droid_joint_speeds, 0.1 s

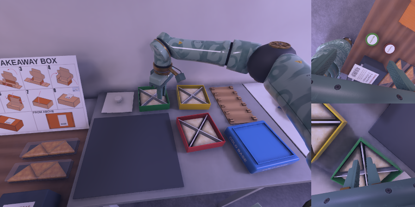R joints 100 34 -94 78 -123 102 156, 599 -209 66, 1 0 -100, -61 80 0, 16. L joints 127 108 -98 138 148 -135 -9, 286 430 155, -1 -1 -100, 100 0 -1, 110. Torso joints 236. Base. Head -21 46. Camera 187 -27 471, 66 -25 -71, -35 -94 0

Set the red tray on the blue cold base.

[0.16, 0.50, -0.19, 0.67, 0.16, -0.06, -1.53, 0.86, 0.01, 0.01, -0.02, -0.02, -0.02, 0.01, -0.03, 0.00, 0.000, 0.000, 0.000, 0.00, 0.00, 0.00]
